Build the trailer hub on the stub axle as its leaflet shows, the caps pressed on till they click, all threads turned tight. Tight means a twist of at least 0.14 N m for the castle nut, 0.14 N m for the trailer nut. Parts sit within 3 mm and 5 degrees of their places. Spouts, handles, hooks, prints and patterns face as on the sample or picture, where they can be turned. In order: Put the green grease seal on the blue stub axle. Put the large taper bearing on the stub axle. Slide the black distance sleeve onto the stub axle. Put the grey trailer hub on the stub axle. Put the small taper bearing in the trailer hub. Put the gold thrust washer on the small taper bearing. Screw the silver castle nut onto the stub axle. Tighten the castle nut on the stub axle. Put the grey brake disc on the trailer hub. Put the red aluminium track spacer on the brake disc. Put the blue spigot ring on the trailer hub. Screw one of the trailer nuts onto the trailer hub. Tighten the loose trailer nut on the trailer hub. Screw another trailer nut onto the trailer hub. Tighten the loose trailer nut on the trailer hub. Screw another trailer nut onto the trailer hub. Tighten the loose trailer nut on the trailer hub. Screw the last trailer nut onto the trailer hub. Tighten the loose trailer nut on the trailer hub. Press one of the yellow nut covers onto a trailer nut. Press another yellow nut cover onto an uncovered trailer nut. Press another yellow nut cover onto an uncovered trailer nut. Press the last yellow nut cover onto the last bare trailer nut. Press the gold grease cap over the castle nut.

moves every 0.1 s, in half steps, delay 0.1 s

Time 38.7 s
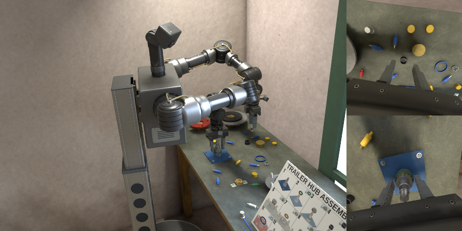C525 R543734624500600500405500469051e571635578 L596718652500600500517500401042e561618694

R500474500 L460590489e507558496
R500448500500500500500 L473564491
R501420497 L484534493
R501406495500500500500 L493512497
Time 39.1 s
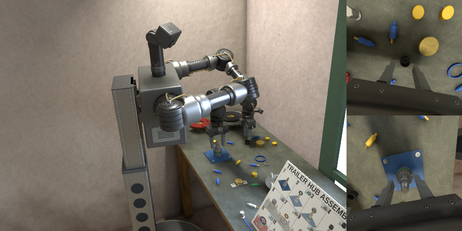C525 R543727624500600500405500469051e571631578 L589734650500600500519500402042e563630694

R515416482500492500500
R531438462500484500511
R553466437500476500500e528458427
R568486416498472501500
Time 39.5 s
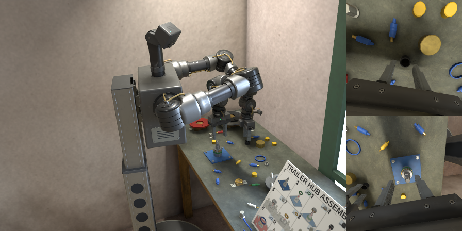C525 R548711619500600500408500462054e574619571 L588735650500600500519500402042e563631694

R578502405498468501500
R579508403500464500500
R582512401500462500500
R581514399500462500500
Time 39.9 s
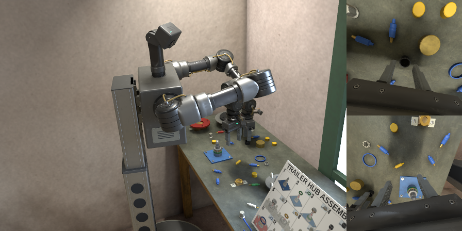C525 R564712599500600500419500441062e581615551 L588735650500600500518500402042e563631694

R582514401500462500500e510498393
R581512402500460500500e502494400
R581512402499460498500e497494403
R579512403499462498500e493500413
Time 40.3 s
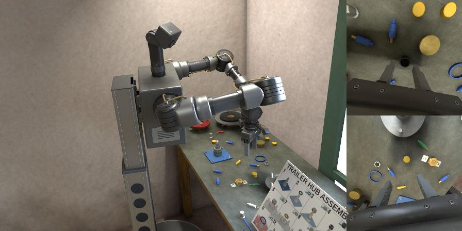C525 R580714579499600500439500421062e583615528 L588735650500600500518500402042e563631694

R581512402499462498500e490500415
R582514403500464500500e488502427
R576524409500466500500
R567532422500470500500
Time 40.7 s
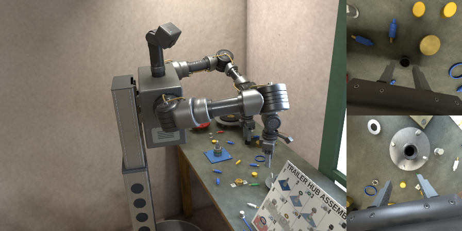C525 R597717559499600500461500408062e581615511 L588735650500600500518500402042e563631694

R544542445499478498500
R523542469499488498500
R510528489499494498500
R503510498
